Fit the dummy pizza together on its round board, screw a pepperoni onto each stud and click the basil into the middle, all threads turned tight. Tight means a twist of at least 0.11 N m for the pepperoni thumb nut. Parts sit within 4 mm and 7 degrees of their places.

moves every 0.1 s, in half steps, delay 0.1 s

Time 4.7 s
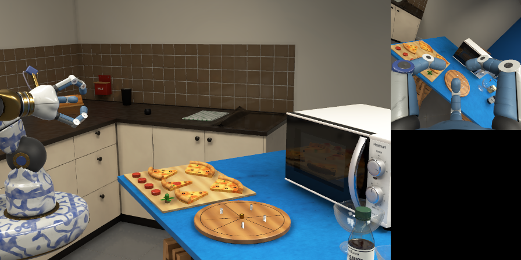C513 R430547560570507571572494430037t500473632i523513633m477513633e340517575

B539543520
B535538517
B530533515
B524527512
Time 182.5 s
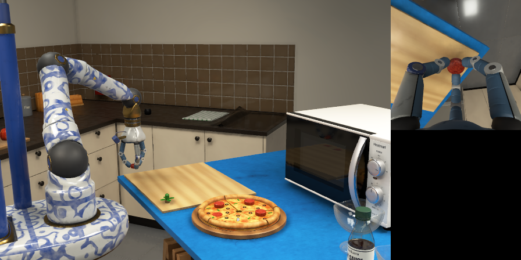C513 R442630677499600501462498592026t500479647i518510646m482511646e389532625

hold
R500484500500496500500
R504468493501494499500
R522458468503490494500
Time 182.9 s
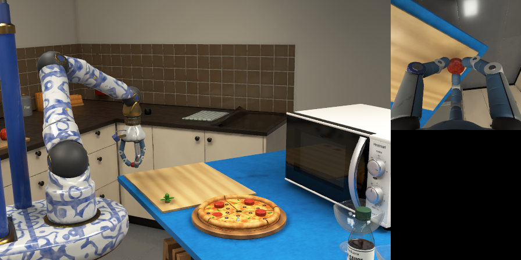C513 R442627676499600502459498591026t500479647i518510646m482511646e390530623

R544458442504486490500e507458449
R560466419508486486500e513454437
R571476405508486483500e519452427
R575480398507486481500e526454423
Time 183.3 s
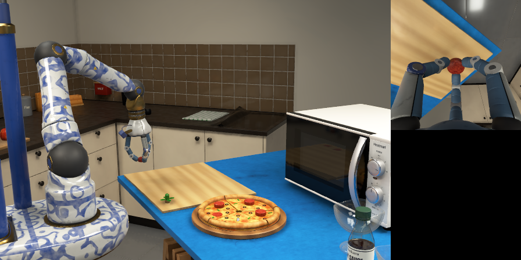C513 R452620664507600507451497587026t500479647i518510646m482511646e391523614

R575482398507486481500e531458421
R575486398505486483500i487493494m512491494e535464426
R578490398502488486500
R578494398498488490500
